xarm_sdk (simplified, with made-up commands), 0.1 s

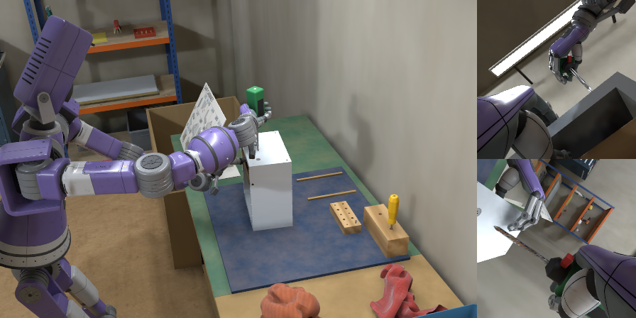R 717 29 1270, 88 47 -7, -47 88 -6, 0, tips 16 43 121, 21 61 122, 4 46 122, -12 54 119. L 676 98 1112, 100 3 0, 0 0 -100, 30, tips 18 -21 124, 21 -66 125, 6 -66 124, -12 -65 121. Base. Camera 343 -1516 1999, 15 86 -49, 98 -20 -6
right.set_servo_cartesian([716.5, 29.3, 1270.2, -142.3, 84.8, -114.4])
right.set_gripper_position(0)
right.move_thumb(15.8, 43.3, 121.0)
right.move_index(21.3, 61.4, 121.8)
right.move_middle(4.3, 46.2, 122.1)
right.move_ring(-12.2, 53.8, 118.6)
left.set_servo_cartesian([675.8, 97.7, 1111.7, -89.9, 0.0, -88.3])
left.set_gripper_position(266)
left.move_thumb(17.7, -20.6, 124.1)
left.move_index(21.3, -65.7, 125.4)
left.move_middle(5.6, -65.6, 124.5)
left.move_ring(-12.1, -65.4, 121.0)
base.move(0.0, 0.0, 0.0)

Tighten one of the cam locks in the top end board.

right.set_servo_cartesian([715.5, 35.5, 1259.2, -143.1, 84.8, -115.0])
right.move_thumb(16.8, 77.5, 101.8)
right.move_index(21.2, 57.9, 121.0)
right.move_middle(5.5, 34.0, 115.6)
right.move_ring(-12.2, 58.8, 120.5)
left.set_servo_cartesian([674.9, 97.2, 1111.7, -89.9, 0.0, -88.4])
left.set_gripper_position(324)
left.move_thumb(15.9, -19.9, 124.0)
left.move_index(21.3, -71.4, 125.6)
left.move_middle(4.5, -71.1, 125.4)
left.move_ring(-12.1, -72.7, 121.5)
